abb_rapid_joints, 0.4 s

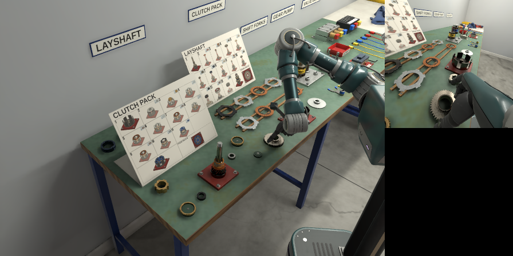R joints 113 24 -129 130 -85 99 50, 368 -176 48, 39 -25 -89, -54 -84 0, 72, tips 15 -12 123, 15 106 123, 6 44 74, -10 40 66, -21 39 59. Torso joints 650. Base. Camera 610 920 930, 8 -78 -62, -100 -10 -1
MoveAbsJ [112.9,23.9,-129.5,130.1,-84.6,98.8,49.6], vmax, fine, tool0;
g_MoveTo 72.0;
Set_thumb [15.2,-12.3,122.8];
Set_index [14.9,105.7,123.4];
Set_middle [6.3,43.7,73.9];
Set_ring [-9.8,40.2,65.9];
Set_little [-21.1,39.1,59.1];
Set_torso [649.8];
Set_base [0.0,0.0,0.0];

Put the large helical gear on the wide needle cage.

MoveAbsJ [111.8,23.6,-130.2,129.7,-84.8,98.7,50.5], vmax, fine, tool0;
g_MoveTo 71.9;
Set_thumb [15.0,-12.0,122.5];
Set_index [15.7,106.1,123.5];
Set_middle [6.3,44.1,73.1];
Set_ring [-9.8,40.3,65.4];
Set_little [-21.0,39.7,58.5];
Set_base [0.1,0.2,0.0];
